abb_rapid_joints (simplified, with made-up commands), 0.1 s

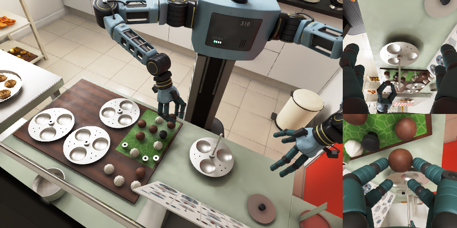R joints 95 79 -112 135 -107 48 101, 407 -183 102, 32 37 -87, -75 66 1, 31, tips 19 -23 131, 19 25 131, -19 20 130, -19 -19 130. L joints 107 34 -115 66 -49 78 9, 566 170 190, -10 -37 -93, 97 -26 0, 112, tips 19 66 131, 19 -66 131, -19 -66 131, -19 66 131. Torso joints 679. Base. Camera 973 -187 776, -65 -1 -76, -12 99 9
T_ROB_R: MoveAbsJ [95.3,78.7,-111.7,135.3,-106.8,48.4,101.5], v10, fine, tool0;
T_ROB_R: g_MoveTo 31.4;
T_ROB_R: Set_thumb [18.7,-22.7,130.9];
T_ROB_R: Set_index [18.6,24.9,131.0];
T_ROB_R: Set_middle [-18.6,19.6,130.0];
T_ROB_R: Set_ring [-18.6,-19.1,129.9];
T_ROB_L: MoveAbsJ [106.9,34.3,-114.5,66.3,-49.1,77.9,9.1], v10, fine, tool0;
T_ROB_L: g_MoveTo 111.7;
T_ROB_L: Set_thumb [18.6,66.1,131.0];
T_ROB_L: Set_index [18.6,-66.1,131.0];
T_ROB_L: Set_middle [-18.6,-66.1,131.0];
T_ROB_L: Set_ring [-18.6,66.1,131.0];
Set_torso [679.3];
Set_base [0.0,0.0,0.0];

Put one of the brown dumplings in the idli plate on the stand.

T_ROB_R: MoveAbsJ [94.9,61.7,-110.3,129.6,-113.4,49.0,120.4], v800, fine, tool0;
T_ROB_R: g_MoveTo 16.6;
T_ROB_R: Set_thumb [18.7,-20.1,130.3];
T_ROB_R: Set_index [18.6,20.8,130.5];
T_ROB_R: Set_ring [-18.6,-18.7,130.1];
T_ROB_L: MoveAbsJ [106.8,34.4,-114.5,66.4,-49.0,77.9,9.0], v10, fine, tool0;
Set_base [-0.3,-0.1,0.0];
